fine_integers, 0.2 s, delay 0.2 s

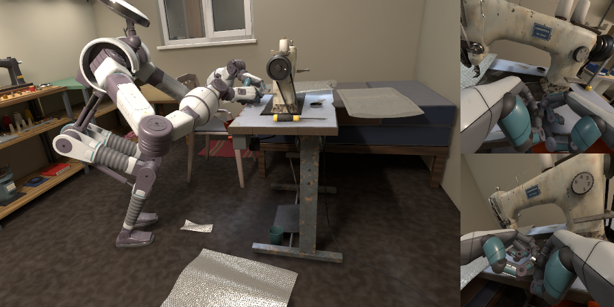R 753 -83 770, 33 70 -63, 94 -30 17, 3, tips 24 41 133, 26 75 135, 9 54 93. L 765 -78 784, -21 -68 -70, -96 27 2, 7, tips 24 -39 133, 27 -76 134, 9 -55 79. Base. Camera 522 -1602 1132, 6 92 -39, 99 -10 -8
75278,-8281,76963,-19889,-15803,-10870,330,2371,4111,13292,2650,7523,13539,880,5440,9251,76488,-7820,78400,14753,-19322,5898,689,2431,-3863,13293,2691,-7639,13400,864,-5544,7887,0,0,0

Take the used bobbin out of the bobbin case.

75377,-8268,76963,-19892,-15803,-10877,0,2486,4840,13075,2758,6803,13235,883,5447,8604,76529,-7813,78414,14763,-19335,5925,0,2582,-4786,12980,2843,-6766,12952,863,-5546,7876,-9,9,4
